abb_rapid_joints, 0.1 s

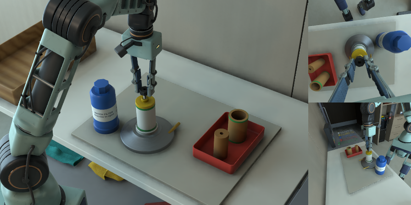R joints 57 23 48 102 -19 64 -172, 463 -152 204, -1 1 -100, 21 98 0, 29. Torso joints 366. Base. Camera -664 -538 1116, 74 23 -63, 27 -96 -4
MoveAbsJ [57.3,23.3,47.5,101.9,-18.7,63.7,-171.5], vmax, fine, tool0;
g_MoveTo 28.6;
Set_torso [366.2];
Set_base [0.0,0.0,0.0];

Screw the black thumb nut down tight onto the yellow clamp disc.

MoveAbsJ [57.2,23.5,47.3,102.5,-19.0,62.9,-171.3], vmax, fine, tool0;
g_MoveTo 0.0;
Set_base [-0.1,0.1,0.0];
